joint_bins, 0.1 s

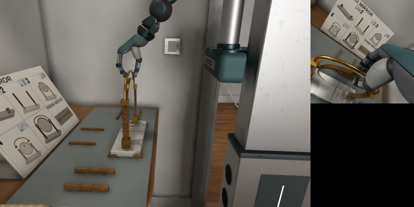R joints -85 21 130 -5 3, 83 466 273, -3 -5 -100, 12 99 -5, 19, tips 15 30 124, 21 64 125, 5 64 126. Torso joints 793. Base. Camera -654 343 417, 94 4 -33, 5 -100 2

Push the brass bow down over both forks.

128 124 127 133 128 53 128 128 128 128 128 128 128 128 128 128 128 128 128
